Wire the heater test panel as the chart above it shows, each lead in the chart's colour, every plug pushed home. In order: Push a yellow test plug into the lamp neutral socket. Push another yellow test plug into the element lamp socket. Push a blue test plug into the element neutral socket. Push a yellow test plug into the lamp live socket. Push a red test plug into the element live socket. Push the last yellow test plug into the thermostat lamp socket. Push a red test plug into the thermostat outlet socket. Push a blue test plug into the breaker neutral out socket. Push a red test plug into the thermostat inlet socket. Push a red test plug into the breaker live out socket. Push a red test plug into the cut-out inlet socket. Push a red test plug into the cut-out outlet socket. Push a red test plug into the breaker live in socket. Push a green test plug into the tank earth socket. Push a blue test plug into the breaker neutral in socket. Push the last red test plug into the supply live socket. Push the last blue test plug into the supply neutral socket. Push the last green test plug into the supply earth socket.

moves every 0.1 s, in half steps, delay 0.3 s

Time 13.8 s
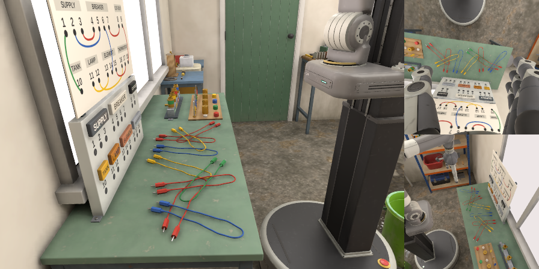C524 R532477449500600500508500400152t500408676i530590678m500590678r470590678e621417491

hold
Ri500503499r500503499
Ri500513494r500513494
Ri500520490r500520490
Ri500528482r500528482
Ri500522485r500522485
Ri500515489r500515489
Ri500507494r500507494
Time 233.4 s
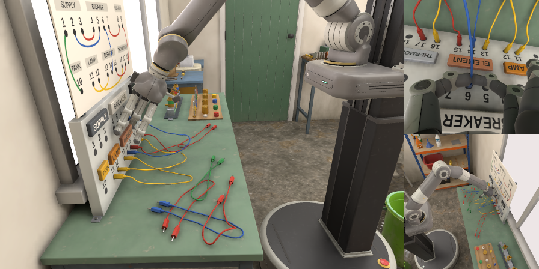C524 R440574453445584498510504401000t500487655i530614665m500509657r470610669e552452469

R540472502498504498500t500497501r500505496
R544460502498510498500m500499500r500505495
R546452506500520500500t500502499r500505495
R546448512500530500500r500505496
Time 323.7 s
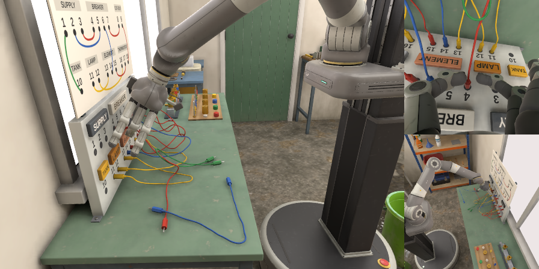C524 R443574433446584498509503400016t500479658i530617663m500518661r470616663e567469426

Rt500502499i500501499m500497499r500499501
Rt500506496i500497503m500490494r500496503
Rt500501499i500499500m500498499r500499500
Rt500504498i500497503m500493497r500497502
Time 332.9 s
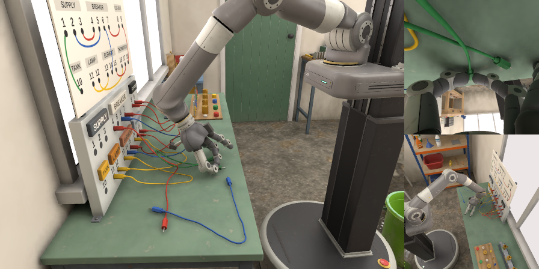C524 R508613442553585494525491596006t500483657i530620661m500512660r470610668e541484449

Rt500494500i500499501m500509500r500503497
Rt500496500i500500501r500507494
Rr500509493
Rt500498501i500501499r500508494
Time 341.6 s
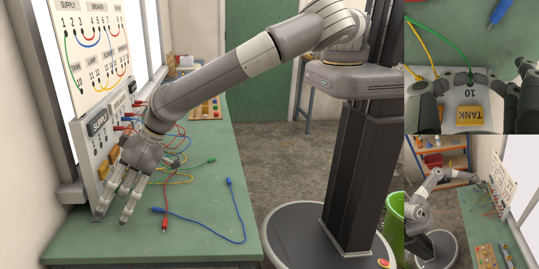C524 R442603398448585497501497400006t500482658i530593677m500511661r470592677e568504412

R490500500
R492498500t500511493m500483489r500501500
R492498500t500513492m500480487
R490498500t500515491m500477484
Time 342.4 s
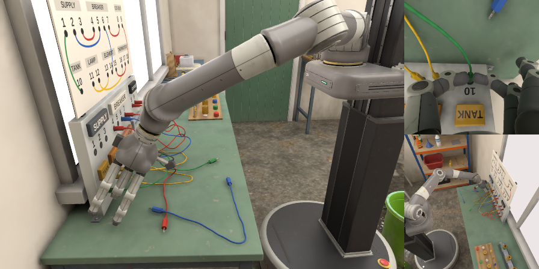C524 R439602398448585497501497400006t500483658i530594676m500512661r470595677e565506414

R488498497
hold
hold
R496498498t500517489m500473480
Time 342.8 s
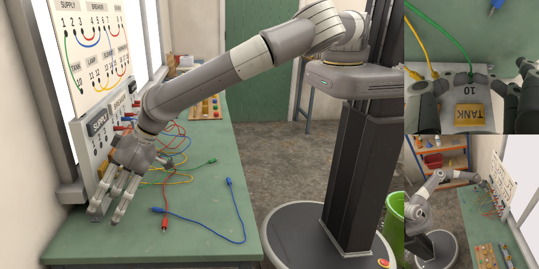C524 R438602398448585497501497400006t500483658i530594676m500512662r470595677e564507414

R498498500500500500500t500507496m500487493
R500500500t500499500m500501500
R502500500t500498500m500502500
R512502501500494502500t500496500m500504500
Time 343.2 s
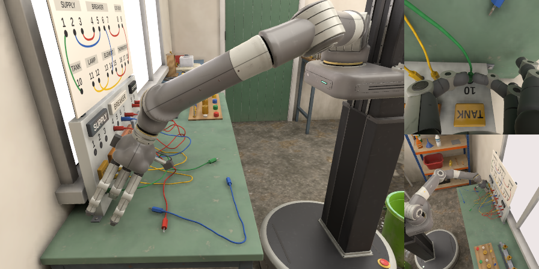C524 R438602398448585497500497400006t500483658i530594676m500512662r470595677e564507414

R522506499500490502500t500495500m500505500
R524510499498488504500t500497500i500513494m500506499r500512493
R518510501500488504500t500499500i500520489m500504499r500517491
R510508502t500501500i500523486m500502499r500520487
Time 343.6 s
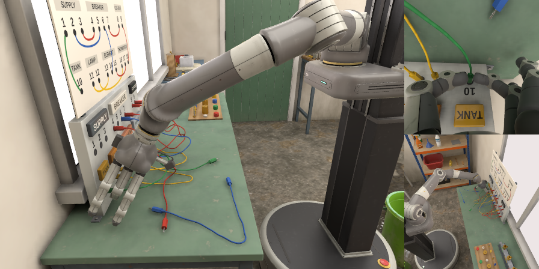C524 R440603398447585495504497400012t500480658i530594676m500515662r470595677e566504413

R504502500500498500500i500517487r500516489
Ri500511491r500513490
Rt500505500i500507494m500495500r500510492
Rt500505500r500506495
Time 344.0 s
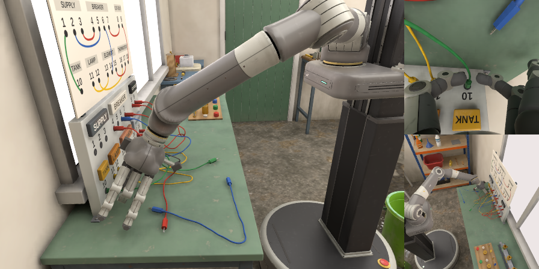C524 R443605398446584492510497401016t500479658i530617663m500518660r470614665e567501413

Rt500505500m500495500
Rt500501499m500496498r500501500
Rt500506497i500496504m500490494r500495504
Rt500500499i500499500m500497498r500500501
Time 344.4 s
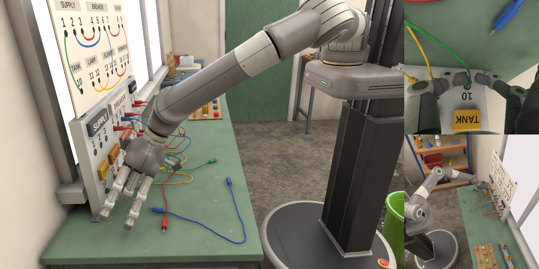C524 R443605398446584492510496401007t500483658i530625657m500514661r470624657e567501413

R498500500t500504498i500497502m500493497r500496504
R494498500t500500501i500503498m500504503r500503497
R488498499t500503501m500499503
R484498501t500504501m500503502
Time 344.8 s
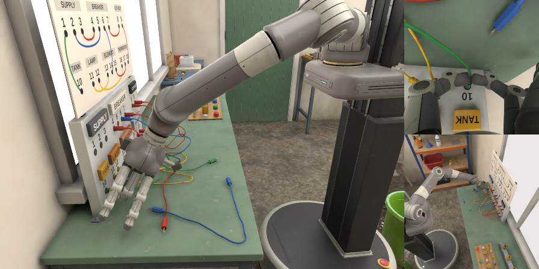C524 R443605398446584492510496401001t500485657i530622659m500509658r470622659e567502413

R482500501t500505501
R484500499t500502499i500499501m500494497r500501500
R480498497t500502499i500496503m500492497r500498502
R476498497i500494505r500496504
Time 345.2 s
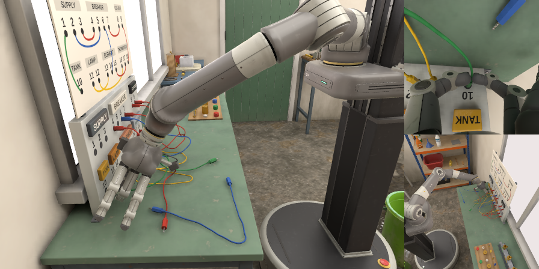C524 R440605398447584492510497401001t500488657i530625657m500512660r470624657e565503414

R474496497t500501499i500494505m500495498r500493506
Rt500502500m500494498r500494505
Rt500503500i500497503m500494498
R476494497i500497502m500493498r500497502
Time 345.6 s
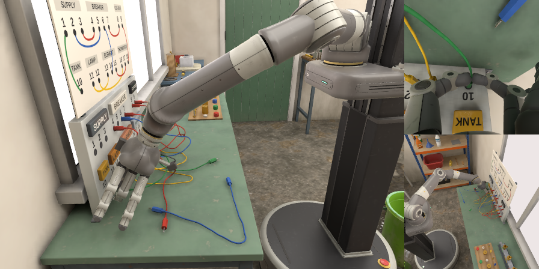C524 R440605398447584492510497401000t500487656i530620661m500510659r470621660e564505415

Rt500504500i500497502r500497502
Ri500498501m500493497
R478494497t500501501i500502498m500497499r500501499
R482494497t500494502i500507495m500506501r500506495
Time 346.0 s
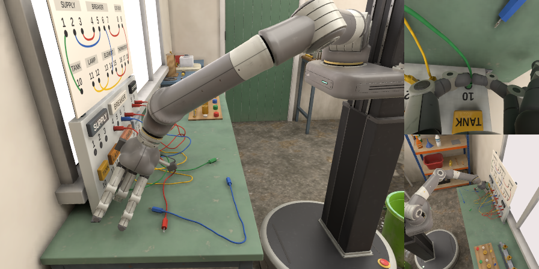C524 R439605398447584492510497401000t500487656i530615664m500509658r470616664e564505415

R488494497t500490503i500509493m500512502r500509493
R498494498t500489503i500507494m500513502r500508494
R508492500t500489503m500509501
R518488503t500490503i500503497m500503500
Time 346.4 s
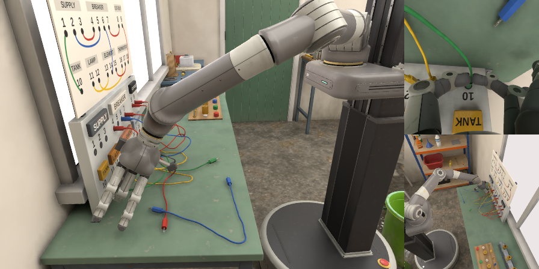C524 R439605398446584492510497401006t500484655i530622660m500513659r470620661e565504414

R528478501t500496501
R530462499t500501500
R530448497
R528440499i500505496
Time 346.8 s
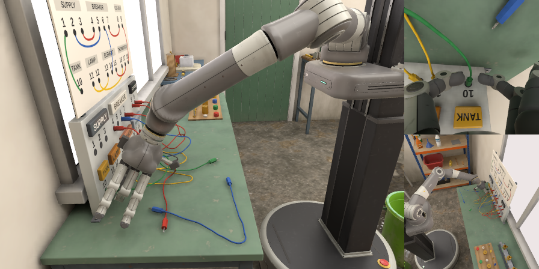C524 R443602398446584492510496401024t500474658i530621660m500522660r470625657e568499413

R534446496500508498500
R542460490498516498500i500503497
R557484478498526498500
R569508471498534498500i500499500
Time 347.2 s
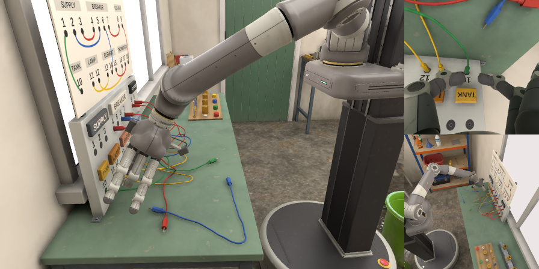C524 R450590397446584492508496400022t500476658i530624657m500522660r470625657e576490410

R574534467500538498500
R566548467500538500500
R547550476498530500500i500501500
R531544485498520500500i500500501
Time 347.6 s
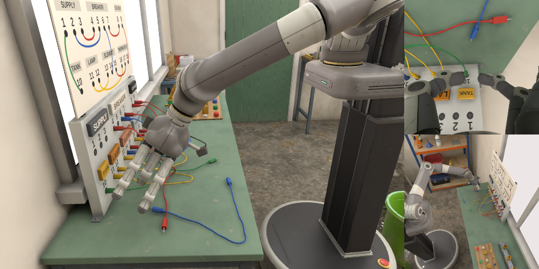C524 R464591391447585503484494401022t500476658i530624657m500522660r470625657e591495402

R514534495500510500500i500500501
R504524498
R498512502
hold
